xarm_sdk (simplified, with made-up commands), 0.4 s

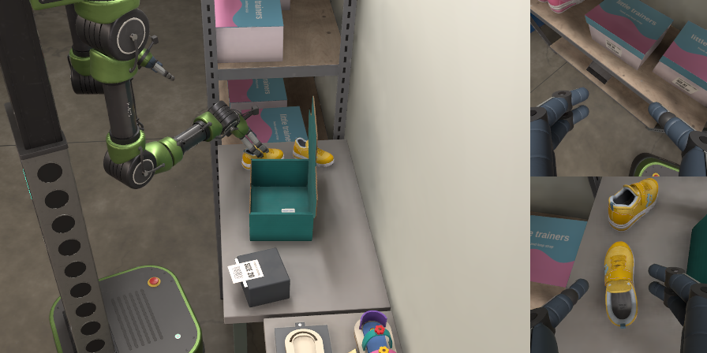R 510 -13 79, 59 -4 -81, -7 -100 0, 70, tips 0 -44 145, 12 43 147, -12 43 147. L 369 490 87, 62 16 -77, 26 -97 0, 70, tips 0 44 146, 12 -43 147, -12 -43 147. Base. Camera -181 -1601 1438, 31 69 -65, 91 -41 0
right.set_servo_cartesian([510.2, -13.4, 79.4, 179.9, -36.1, -3.9])
right.set_gripper_position(471)
right.move_thumb(0.0, -44.2, 145.4)
right.move_index(11.5, 42.5, 146.6)
right.move_middle(-11.5, 43.0, 146.9)
left.set_servo_cartesian([369.4, 490.2, 87.4, -180.0, -39.7, 14.8])
left.set_gripper_position(470)
left.move_thumb(0.0, 44.1, 145.7)
left.move_index(11.5, -42.7, 146.5)
left.move_middle(-11.5, -42.7, 146.5)
base.move(0.0, 0.0, 0.0)

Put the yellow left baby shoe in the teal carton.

right.set_servo_cartesian([532.5, -16.7, 37.9, 179.9, -36.0, -4.6])
right.set_gripper_position(433)
right.move_thumb(0.0, -40.2, 145.4)
right.move_index(11.5, 38.6, 146.6)
right.move_middle(-11.5, 39.0, 146.9)
left.set_servo_cartesian([369.6, 490.2, 87.2, -179.9, -39.8, 14.8])
left.set_gripper_position(476)
left.move_thumb(0.0, 44.4, 145.7)
left.move_index(11.5, -43.4, 146.5)
left.move_middle(-11.5, -43.4, 146.5)
base.move(0.1, 0.1, 0.0)
